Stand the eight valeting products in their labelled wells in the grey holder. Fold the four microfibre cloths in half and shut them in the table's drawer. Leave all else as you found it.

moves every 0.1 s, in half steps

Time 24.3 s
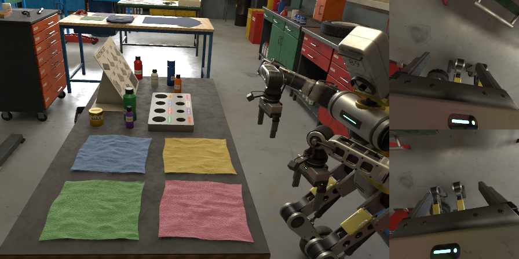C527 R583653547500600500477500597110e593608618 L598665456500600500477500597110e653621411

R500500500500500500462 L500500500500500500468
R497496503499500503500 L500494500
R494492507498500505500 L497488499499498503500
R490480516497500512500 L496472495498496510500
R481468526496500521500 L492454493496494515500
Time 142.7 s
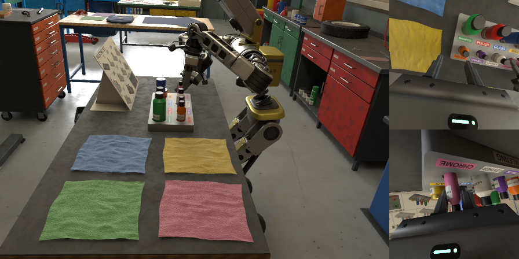C527 R487649635439564454561500421027e495605727 L497613559482598500495499600053e561591525

R500514500
R500516500
R500516500
R500512500
R500508500
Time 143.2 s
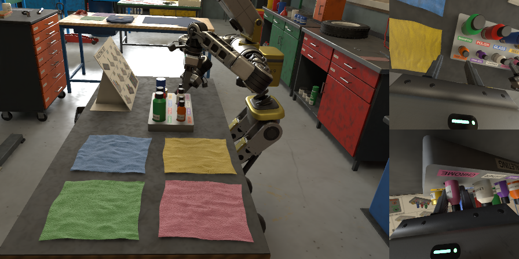C527 R487653635439564454561500421027e495608727 L497613559482598500495499600053e561591525

hold
hold
R500502500500500500521
hold
hold
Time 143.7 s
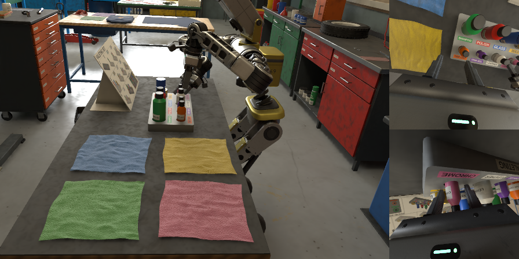C527 R487653635439564454561500421048e495609727 L497613559482598500495499600053e561591525

hold
hold
hold
R503494501 L499500503499502498496
R506488504 L498500505497508499500
R510476507 L496502511497514499496
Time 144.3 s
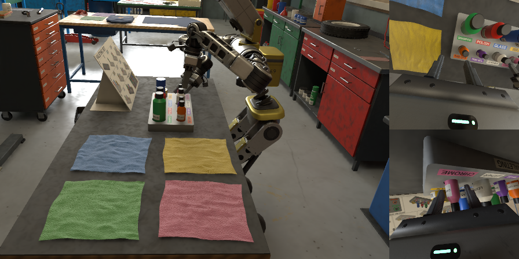C527 R488652635439564453561500421048e495608727 L497613560483599500499500600044e561591525

R512466508e499474503 L493502514499520498500
R518460510e499468503 L491500519499526498500
R518458511 L490500522497528497500
R518456511 L490502522497530497500
R517458512502498499500 L489502520498530496500
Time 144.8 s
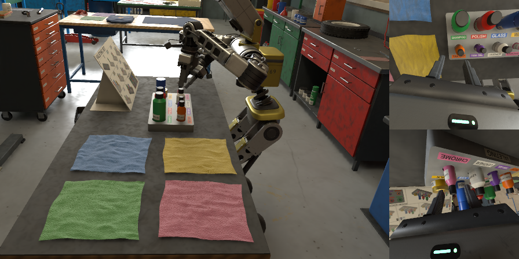C527 R493640638439564453561500421048e495601728 L494613565486599501525502597045e556589526

R511462515505494498500 L491502519499528498500
R507468521509490496500 L492502521497528499500
R500476529513486494500 L492502521497530497500
R493480534516482493500 L490502522498530496500
R490482537520480491500e527466551 L490502522498528496500
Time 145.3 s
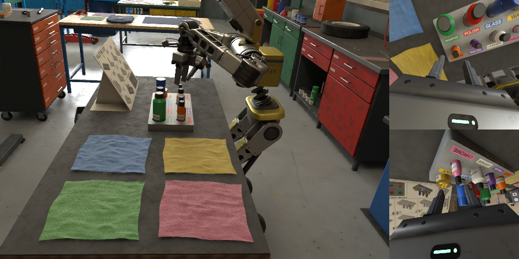C527 R494633644447571454569505428048e499593738 L492614570489599503548503588045e551587528

R491484539522478490500e529466550 L492500521497528499500
R490484537519476489500 L491500519497530499500
R490484537519476489500 L492502521497530497500
R489484540522478490500 L490502522498528496500
R490484542522478490500 L491502519498528496500
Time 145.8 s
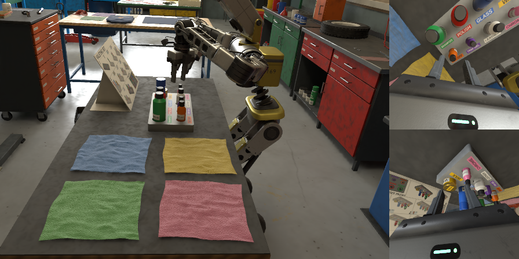C527 R491628656465585460584510447048e506587749 L489614576492600503572503570045e545585530

R491482539522478490500 L491502519497530497500e483488510
R490484542522478490500 L492502521497530499500
R490484542520476491500 L489502520497528499500
R490482542520476491500 L489502520498528496500
R489482540522478490500 L489502520498530496500
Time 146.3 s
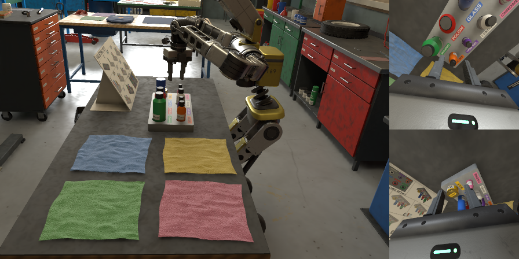C527 R488624667481594472594510469048e510585753 L487615582496600503588502547045e540583533

R489482540522478490500 L491502519497530499500
R490482542520476491500 L491502519497528499500
R490482542520476491500 L492500521497528497500
R490482542522478490500 L492502521497528497500
R490482542522478490500 L491502519498528496500
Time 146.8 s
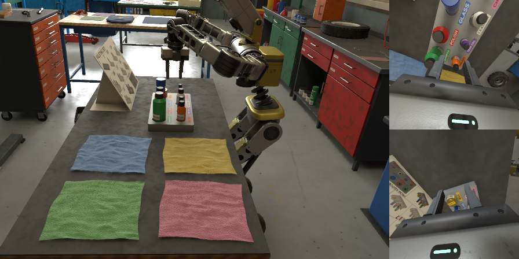C527 R485619678494599488600505492048e510582752 L485615587498600501598501521045e534582537

R489482540520480491500 L490502518498526496500
R490484535516482493500 L492500517497524499500e486492513
R492488526514486496500 L494500511497518499500e493492508
R496492515510492498500 L498500505500510500500
R499498507504496498500 L499502503
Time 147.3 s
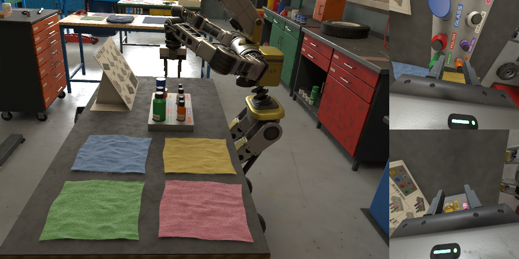C527 R483615686500600500600500505048e509580750 L483616591500600500600500505045e530581540

R499500503
L500500500500500500500
hold
B499500500
B491500500
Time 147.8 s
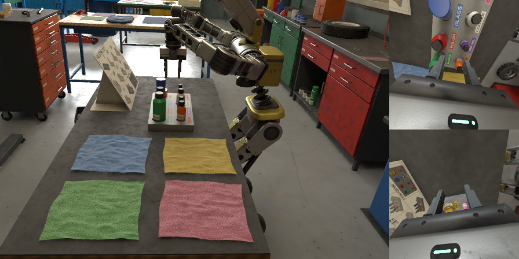C527 R483615686500600500600500505048e509580750 L483616591500600500600500505045e531581540

B479500500
B472500500
B476500499
L498500501
B498500495
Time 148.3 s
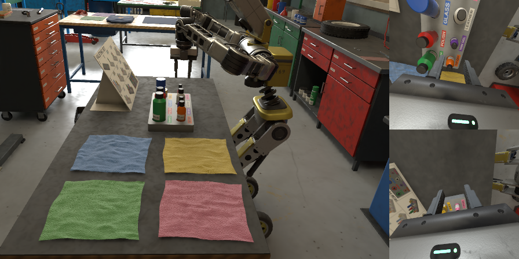C527 R495615687500600500600500505048e520580751 L494615591500600500600500505045e541581541

B499500488
B495500480
B493500473
R501500502 B491500465
L498500501 B489501458
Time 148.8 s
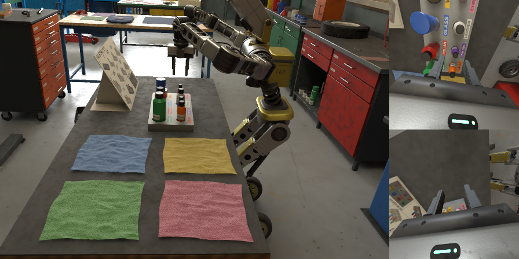C527 R501615697500600500600500495048e531580757 L491616602500600500600500495045e534581546

B486501452
L501500502 B485501446
B484501440
B483501435
B481501431
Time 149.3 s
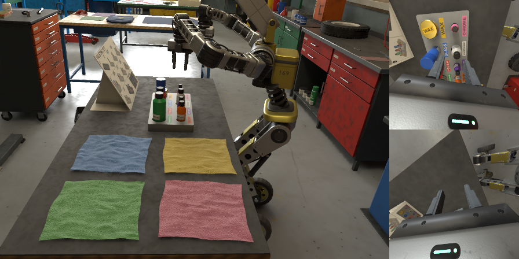C527 R518615713500600500597500475048e562580767 L490616623500600500597500475045e521581560

R503500501 B480501427
B479501423
L500500500500502500500 B479501420
B479502418
B478502417
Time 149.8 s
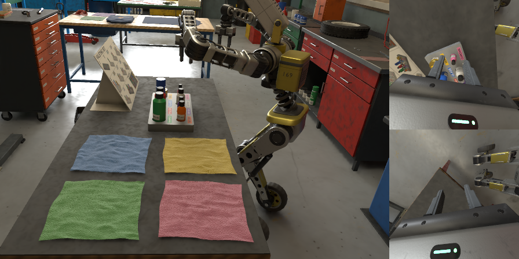C527 R551615732500600500586500448048e608581770 L497616653500600500585500448045e508581585

L500500500 B477502417
B477502417
B478502418
B479501419
B479501421
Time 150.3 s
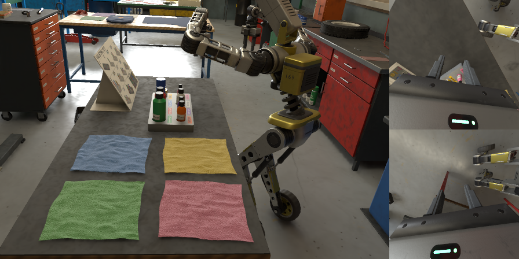C527 R588615739500600500565500424048e655581759 L513616681500600500565500424045e502581613

B480502424
B481502428
B482501432
B483501437
B484501442
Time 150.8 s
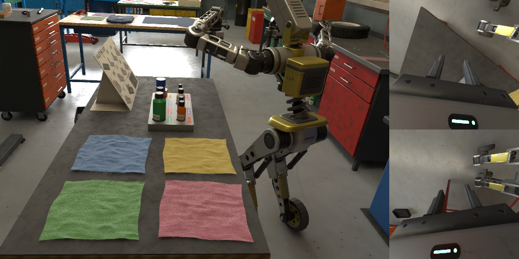C527 R624615736500600500541500409048e691581737 L535616702500600500540500408045e505581638

B486501447
B488500454
R498500501 B490500461
L497500499 B491500468
L497500499500498500500 B493500475
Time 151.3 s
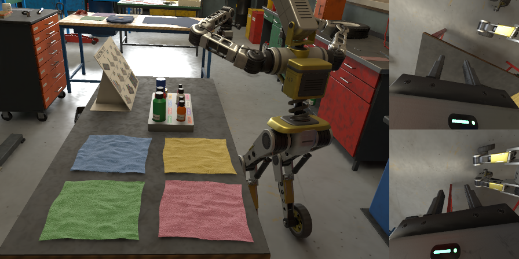C527 R642615730500600500526500404048e710580720 L549616710500600500526500403045e510581652

B495500482
R498500501 L499500498 B498500490
B498500497
B494500500
B485500500
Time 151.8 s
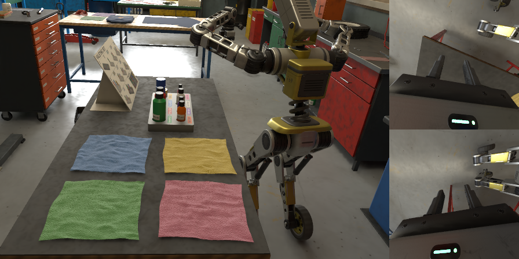C527 R645615728500600500524500403048e713580715 L552616710500600500524500403045e511581654

B475500500
B466500500
B459500500
B452500499
B446500499
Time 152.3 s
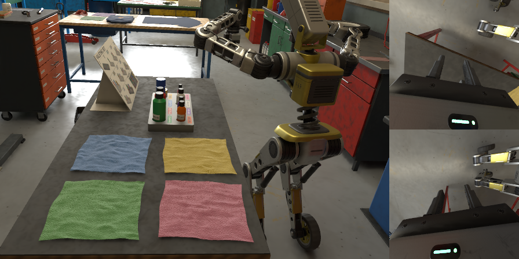C527 R651615707500600500524500403048e718580696 L557616689500600500524500403045e516581636

B440500500
B436500500
B433500500
B431500499
B430500499
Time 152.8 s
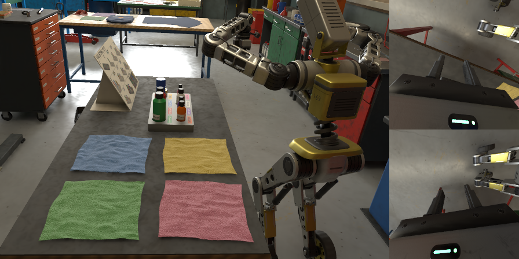C527 R660615672500600500524500403048e727580662 L566616654500600500524500403045e525581602

B431500500
B432500500
B435500500
B439500500
B444500500
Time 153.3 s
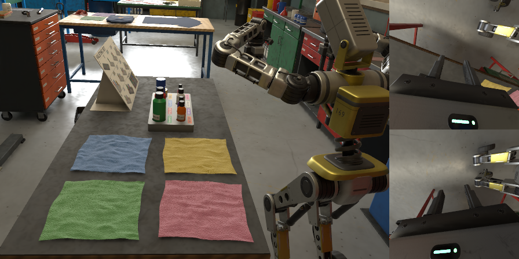C527 R668615637500600500524500403048e736580627 L575615619500600500524500403045e533581567

B450500499
B457500499
B464500500
B472500500
B481500500
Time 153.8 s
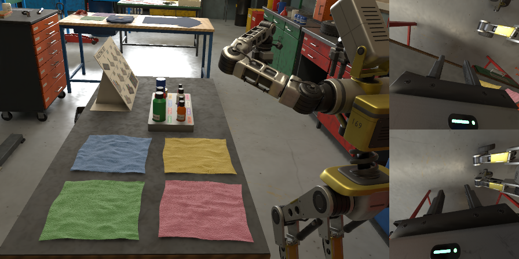C527 R674615617500600500524500403048e741580605 L580615600500600500523500403045e539581545

B491500500
B497500503
B498500510
B494500522
B490500534
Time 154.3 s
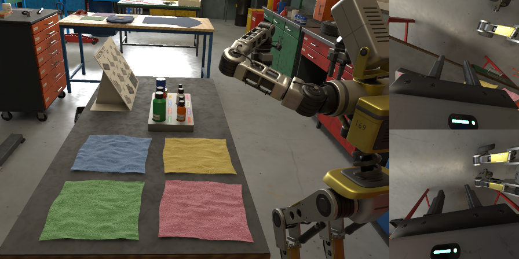C527 R670615615500600500528500404048e739580604 L577616594500600500528500404045e539581538

R497500499 B487500545
L497500499 B485499554
B483499562
B482499568
R499498498 B481499573
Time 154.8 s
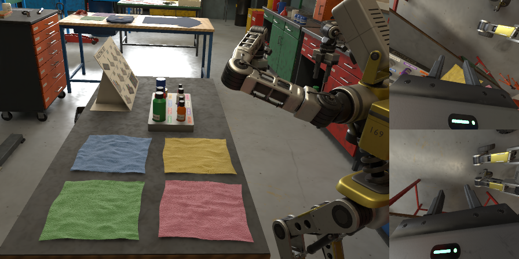C527 R649615606500600500549500413048e721580611 L563616564500600500549500413045e539581504

L499500498 B480498577
B479498578
R500500500 B479499578
B479499575
B481499571
